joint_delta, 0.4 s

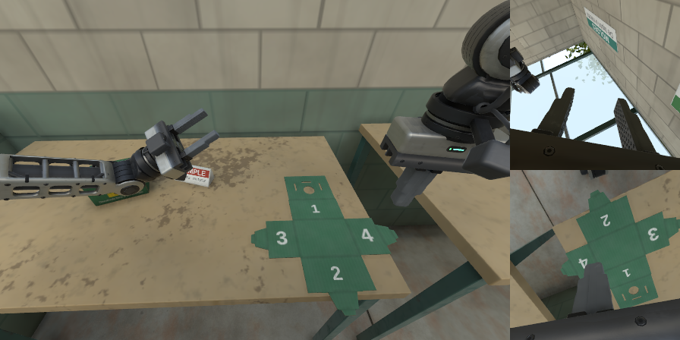R joints 107 56 -88 121 -74 98 -110, 356 -201 249, 0 1 -100, 6 100 1, 0. L joints 89 57 -122 98 61 64 -6, 490 143 284, 36 -82 46, 73 55 41, 50. Torso joints 404. Base. Camera 124 8 486, 75 7 -65, 9 -100 0

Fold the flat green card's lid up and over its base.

R454472476424472433691501 L452540527640783396649500 T504 B500500500
